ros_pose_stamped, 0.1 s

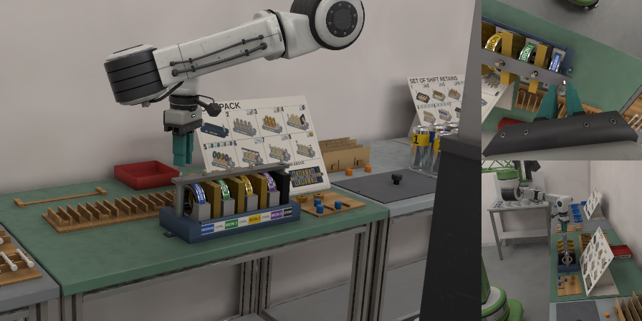R 679 97 185, 0 0 -100, -50 87 0, 20. Base. Camera -594 866 584, 78 -57 -26, -58 -81 5
pose: {position: {x: 0.6795, y: 0.0970, z: 0.1854}, orientation: {x: 0.257, y: -0.966, z: 0.002, w: 0.001}}
gripper: {position: 0.0195}
base: {forward: 0.0000, left: 0.0000, turn_left: 0.000}

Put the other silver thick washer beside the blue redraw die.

pose: {position: {x: 0.6789, y: 0.1024, z: 0.1741}, orientation: {x: 0.257, y: -0.966, z: 0.000, w: 0.000}}
gripper: {position: 0.0005}
base: {forward: 0.0000, left: 0.0001, turn_left: 0.000}
